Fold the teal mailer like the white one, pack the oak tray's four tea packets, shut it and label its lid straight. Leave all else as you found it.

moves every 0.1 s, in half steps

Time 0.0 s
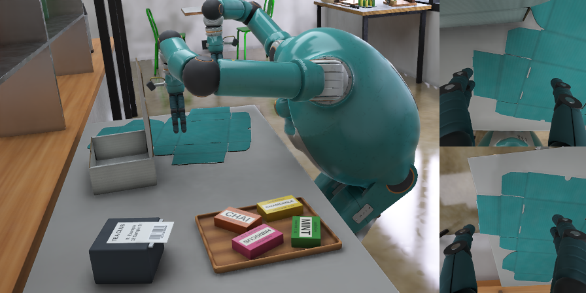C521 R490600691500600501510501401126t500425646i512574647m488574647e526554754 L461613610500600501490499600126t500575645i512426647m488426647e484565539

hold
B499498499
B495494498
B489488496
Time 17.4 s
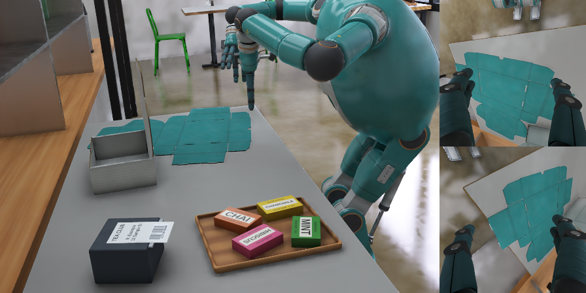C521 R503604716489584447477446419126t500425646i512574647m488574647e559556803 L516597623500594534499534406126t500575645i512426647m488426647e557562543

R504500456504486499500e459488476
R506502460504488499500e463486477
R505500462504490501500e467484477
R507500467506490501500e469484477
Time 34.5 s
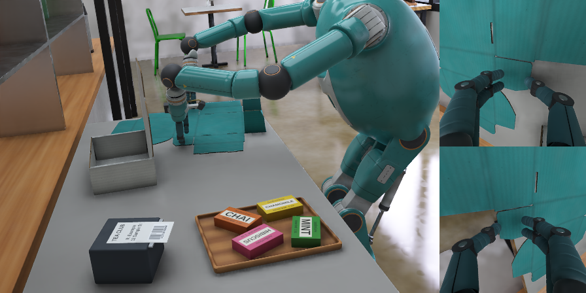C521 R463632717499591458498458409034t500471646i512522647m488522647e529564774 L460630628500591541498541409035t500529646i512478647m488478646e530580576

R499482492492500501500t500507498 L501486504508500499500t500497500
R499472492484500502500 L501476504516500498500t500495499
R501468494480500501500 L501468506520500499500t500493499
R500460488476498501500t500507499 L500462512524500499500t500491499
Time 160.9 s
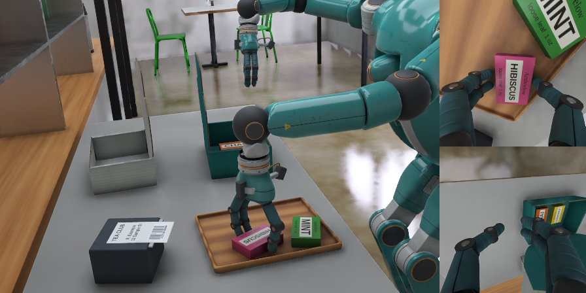C521 R516596643495596473513474404027t500477646i512521647m488521647e568540715 L509631467500600500562500421064t500541645i512460647m488460647e583568479

Lt500495500i500505500m500505500
Lt500495500i500505500m500505500
Lt500495500i500505500m500505500
Lt500499500i500505500m500505500
Lt500497499i500502499m500502499
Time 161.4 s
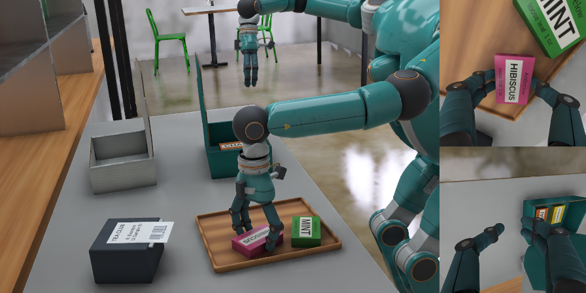C521 R516596643495596473513474404027t500477646i512521647m488521647e568540715 L509631467500600500562500421054t500537646i512466647m488466647e583568479

Lt500493499i500504499m500504499
Lt500489498i500505499m500505499
Li500506499m500506499
Li500507499m500507499
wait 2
L502456500
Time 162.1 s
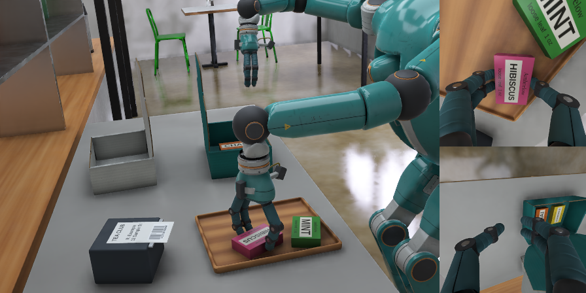C521 R516596643495596473513474404027t500477646i512521647m488521647e568540715 L509631467500600500562500421052t500535645i512466646m488465646e583568479

L506412501500502500500e510454483
L514394502500506500500e517444478
L521404511500510500500
L518424531502512500500
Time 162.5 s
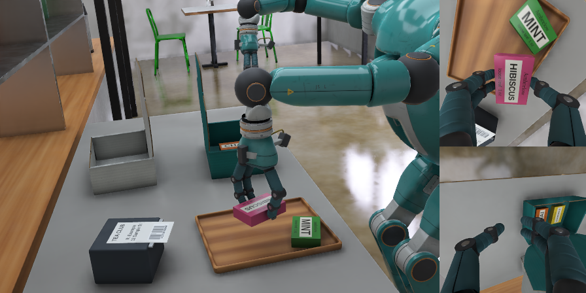C521 R516596643495596473513474404027t500477646i512521647m488521647e568540715 L512611468500600499558500419052t500535645i512466646m488465646e586558475

L510446556502512500500
L498474583500512498500
L492492600500512498500
L489500607500512500500
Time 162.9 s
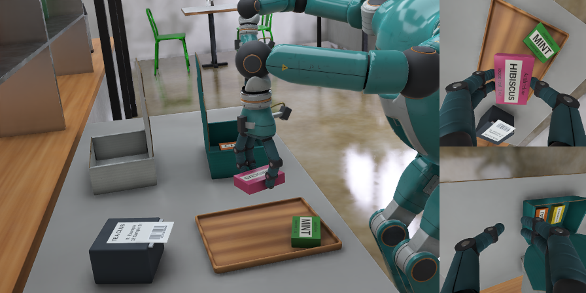C521 R516596643495596473513474404027t500477646i512521647m488521647e568540716 L512604484500600500551500414052t500535645i512466646m488465646e586556475

L489500606500512500500
L489500607502512500500
L489500607502512500500e465504531
L491500610502512498500e462502537
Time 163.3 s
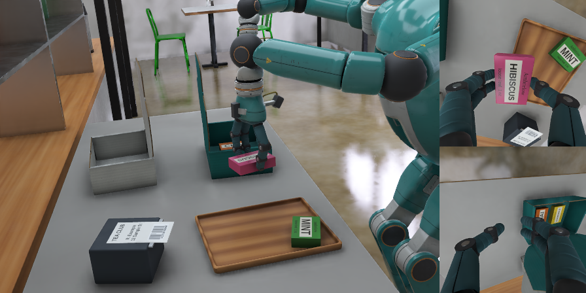C521 R516596643495596473513474404027t500477646i512521647m488521647e568540715 L510604507499600500543500410052t500535645i512466646m488465646e579558481

L491500608500512498500
L489502606500510500500
L489502606502510500500
L489500606502512500500
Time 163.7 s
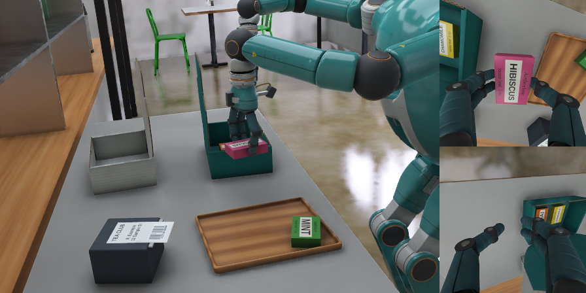C521 R516596643495596473513474404027t500477646i512521647m488521647e568540715 L508604530500600500535500406052t500535645i512466646m488465646e570560491

L489500607500512500500
L491500608500512500500
L491500608502512500500
L489500607502512500500
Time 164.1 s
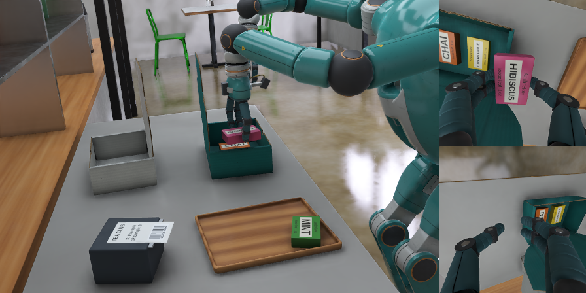C521 R516596643495596473513474404027t500477646i512521647m488521647e568540715 L506604554500600500526500404052t500535645i512466646m488465646e562561506

L489500606500512500500e468490580
L491500606500512500500e472486583
L491498608500512500500
L491502606500512500500
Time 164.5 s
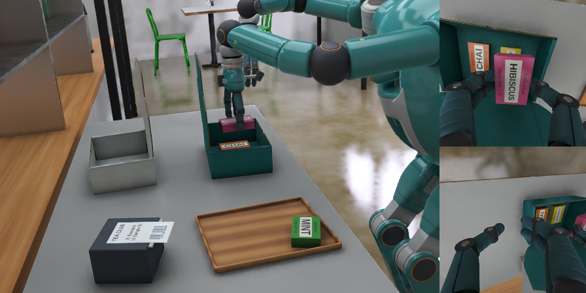C521 R516596643495596473513474404027t500477646i512521647m488521647e568540715 L504604577501600500518500402052t500535645i512466646m488465646e555559524

L490504602502510502500
L492524584502508502500
L494546558500506502500
L496572532500504500500
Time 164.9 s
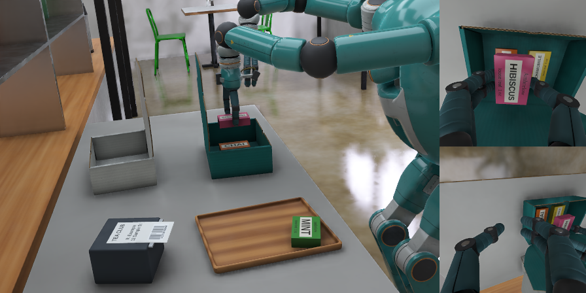C521 R516596643495596473513474404027t500477646i512521647m488521647e568540715 L502609595500600500511500401052t500535645i512466646m488465646e554560541

L498588512
L500582500
L500558498500500502500t500493499i500506499m500506499
L500530500t500498500i500502500m500502500
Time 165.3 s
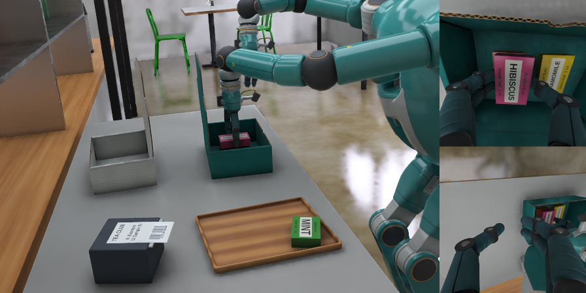C521 R516596643495596473513474404027t500477646i512521647m488521647e568540715 L502625596500600500511500401052t500535645i512466646m488465646e555568544

Lt500501500i500499500m500499500
Lt500502500i500498500m500497500
Lt500503500i500496500m500496500
Lt500504500i500496500m500496500
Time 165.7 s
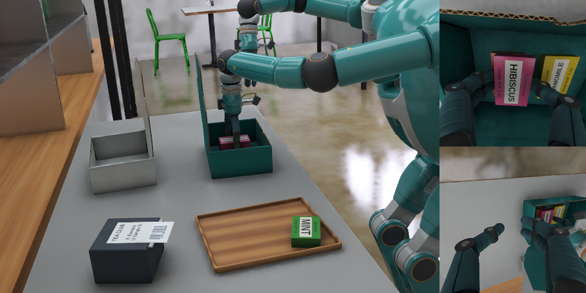C521 R516596643495596473513474404027t500477646i512521647m488521647e568540715 L502627596500600500511500401057t500538645i512464646m488463646e556569544

hold
Li500497500
hold
L500500500i500499500
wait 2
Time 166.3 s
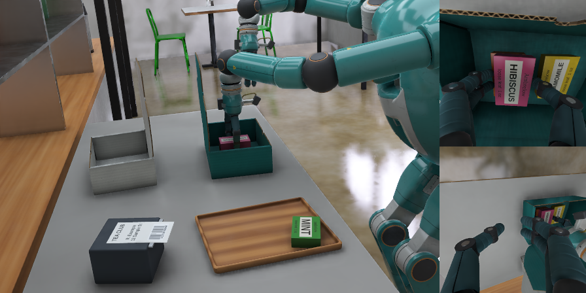C521 R516596643495596473513474404027t500477646i512521647m488521647e568540715 L502627596500600500511500401063t500541645i512460646m488460646e556569544

L500456500
L500416498e491452491
L504408484500496500500
L511434465500490498500
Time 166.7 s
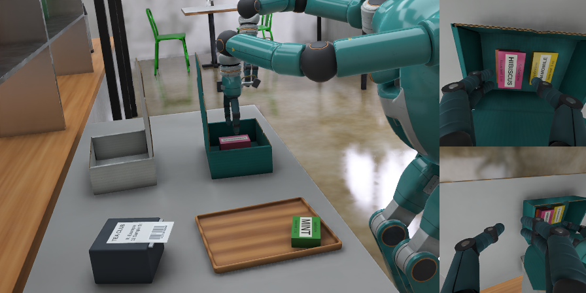C521 R516596643495596473513474404027t500477646i512521647m488521647e568540715 L503612594500600500513500401063t500541645i512460646m488460646e554562541

L515460437500482498500
L520486416500474500500t500504500i500497500m500497500
L524500402500470500500
L526504399500470498500t500503500m500497500
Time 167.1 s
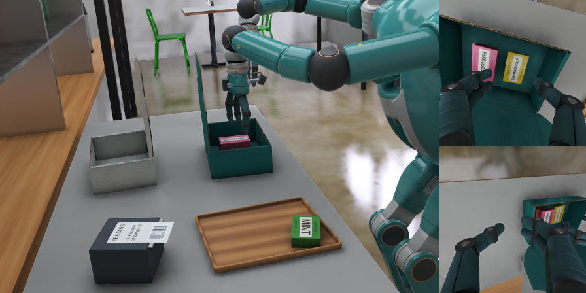C521 R516596643495596473513474404027t500477646i512521647m488521647e568540716 L507609576499600500531500405068t500544645i512458646m488458646e556563524

L526506399500470498500
L526506399500468500500e536506406
L526504399500468500500
L526504399500470498500
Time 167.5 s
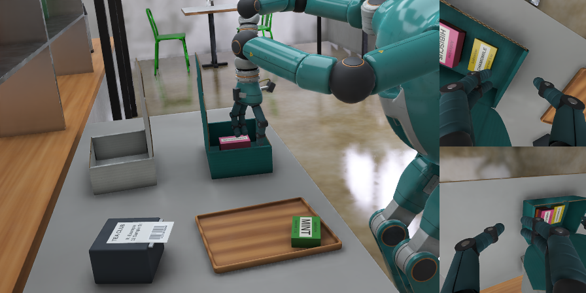C521 R516595643495596473513474404027t500477646i512521647m488521647e568540716 L513610554499600500553500415070t500544645i512457646m488457646e564565503

L526506399500470498500
L526504399500470500500
L526504399500470500500
L526504399500470498500
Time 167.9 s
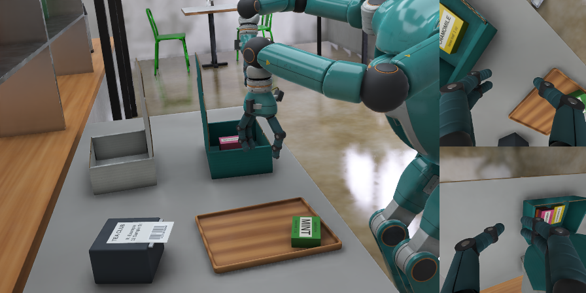C521 R516596643495596473513474404027t500477646i512521647m488521647e568540716 L519611532499600500570501429070t500544645i512457646m488457646e575565487

L526504401500470498500
L526504399498470500500e558484444
L526504399498470500500e560480448
L526504399500470500500e559482454
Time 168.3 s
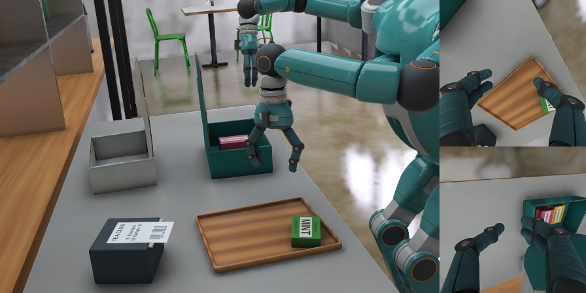C521 R516596643495596473513474404027t500477646i512521647m488521647e568540716 L524612510500600500585500447070t500544645i512457646m488457646e588562474

L524504398500470500500e558482460
L526506401500470500500
L526504399500470500500
L527506397500470500500
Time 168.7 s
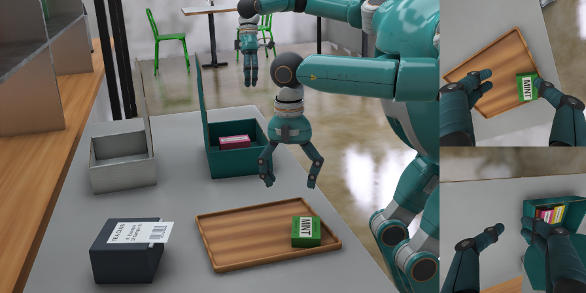C521 R516596643495596473513474404027t500477646i512521647m488521647e568540715 L530613488500600500595500468070t500544645i512457646m488457646e600559466

L524504398500470500500
L523504406498472500500
L516502444498482500500
L507500481
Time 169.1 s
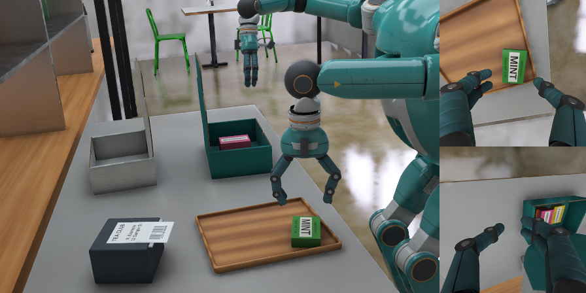C521 R516596643495596473513474404027t500477646i512521647m488521647e568540715 L534613472500600500599500484070t500544645i512457646m488457646e609555463

hold
hold
L500530498
L503560496500498500500
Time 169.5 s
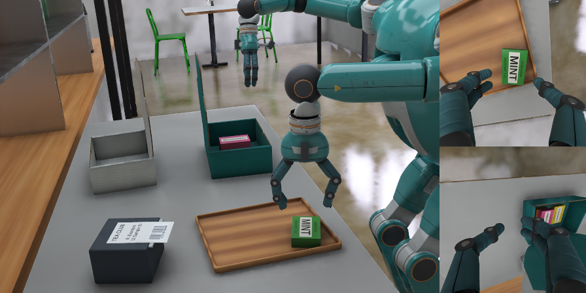C521 R516596643495596473513474404027t500477646i512521647m488521647e568540715 L534618472500600500599500484070t500544645i512457646m488457646e609556463

L504566499
L502556500
L500548500
L500540500
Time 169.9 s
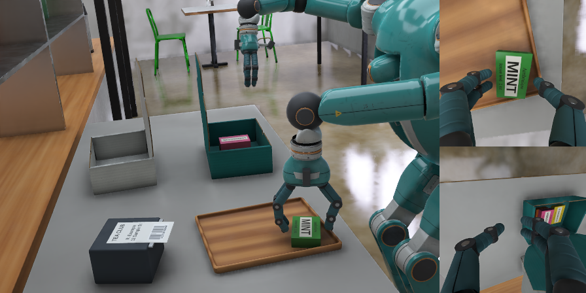C521 R516596643495596473513474404027t500477646i512521647m488521647e568540715 L535629472500600500599500485070t500544645i512457646m488457646e609561463

L500522500
hold
Lt500494500i500505500m500505500
hold
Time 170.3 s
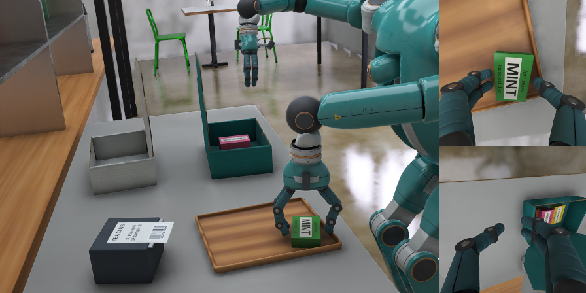C521 R516596643495596473513474404027t500477646i512521647m488521647e568540715 L535630472500600500599500485067t500543645i512459646m488459646e608562463

Li500505500m500505500
Li500505500m500505500
Lt500495500i500505500m500505500
L498506500i500505500m500505500
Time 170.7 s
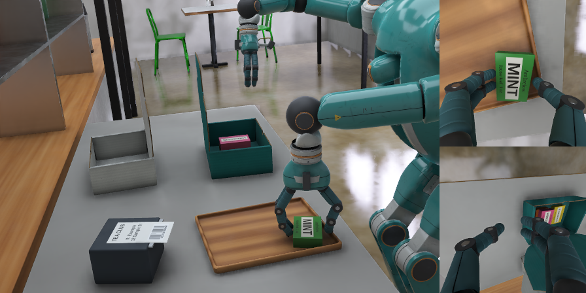C521 R516596643495596473513474404027t500477646i512521647m488521647e568540715 L535630472501600500599499485061t500543645i512465646m488465647e608562463

Li500505500m500505500
Lt500494501i500501500m500505500
Lt500498501m500501500
Lt500495500i500503499m500502499
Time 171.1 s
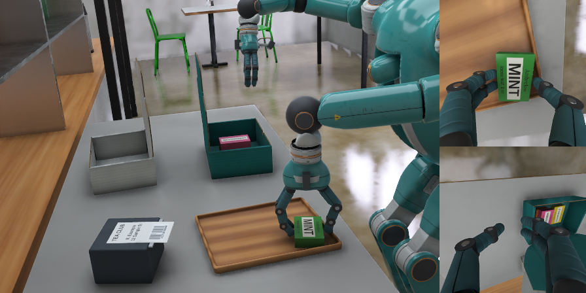C521 R516596643495596473513474404027t500477646i512521647m488521647e568540715 L535630472501600500599499485058t500543645i512467647m488468647e608562463

Lt500491499i500506499m500504499
Lt500489499i500506499m500506499
Lt500490499i500507499m500506499
Lt500491499i500508499m500507499
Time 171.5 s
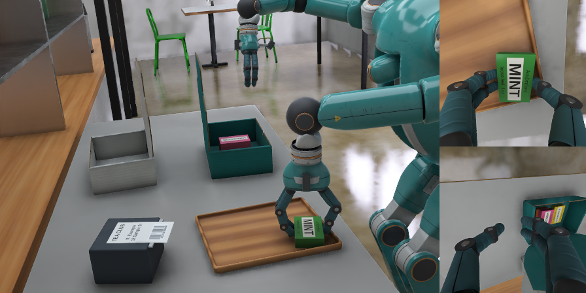C521 R516596643495596473513474404027t500477646i512521647m488521647e568540715 L535631472500600500599500485053t500539645i512469646m488470646e608563463

hold
hold
L504458501500502500500i500507499e503472496
L508412501500506500500
L514390504500516500500
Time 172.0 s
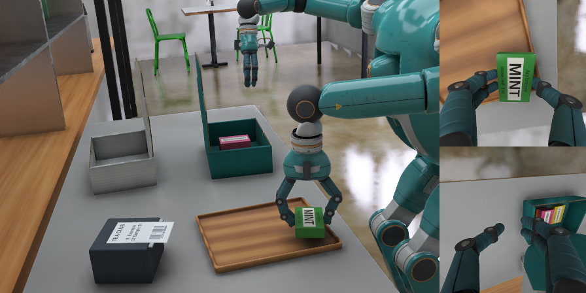C521 R516595643495596473513474404027t500477646i512521647m488521647e568540715 L535622472500600500599500483052t500539645i512469646m488470646e610557463

L520400513500528500500
L510424532500532500500
L494450556500532500500
L478476582502532498500
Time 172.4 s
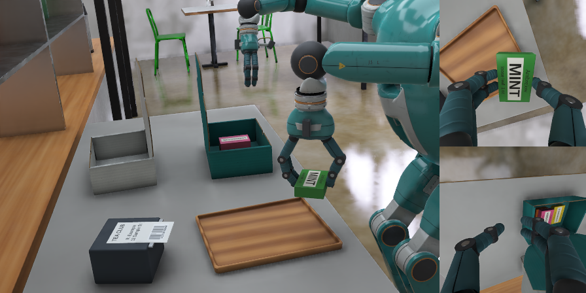C521 R516595643495596473513474404027t500477646i512521647m488521647e568540715 L537605479499600499592500462052t500539645i512469646m488470646e610551462

L468492596502532498500
L465502604500532498500
L465502604500532500500
L463502604500532500500e432520539
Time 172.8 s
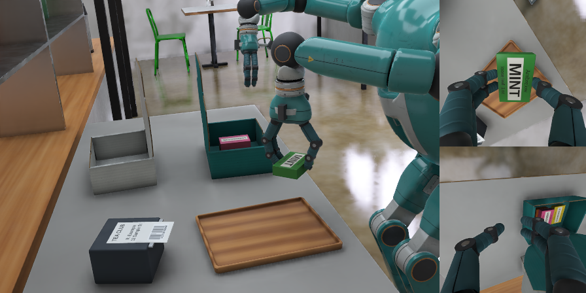C521 R516596643495596473513474404027t500477646i512521647m488521647e568540715 L530604500500600500580500441052t500539645i512469646m488470646e597557468

L463500604500534500500
L463500604500532500500
L465502604502532500500
L465502604502532500500
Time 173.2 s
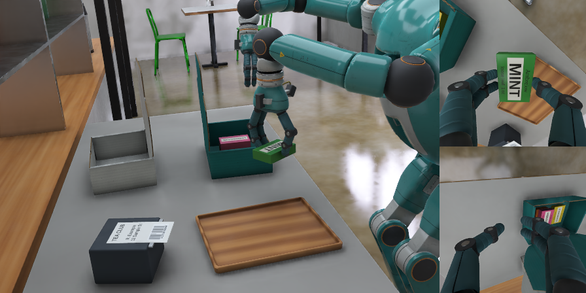C521 R516596643495596473513474404027t500477646i512521647m488521647e568540715 L522604523500600500563500423052t500539645i512469646m488470646e581561479

L465500604500532500500
L463500604500532502500e438490570
L465500604500532502500e444478571
L465500602502532500500e449484578
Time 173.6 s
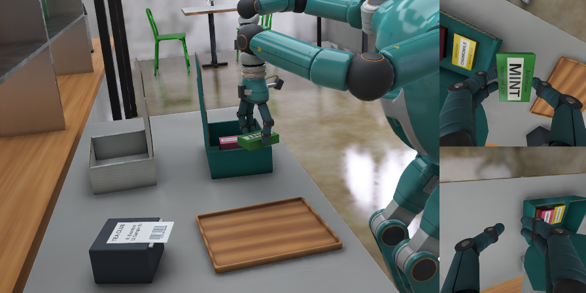C521 R516596643495596473513474404027t500477646i512521647m488521647e568540715 L515604545500600500543500410052t500539645i512469646m488470646e568560494

L465500604502532500500
L463502602500532502500
L466506600500532502500
L472520583500526500500
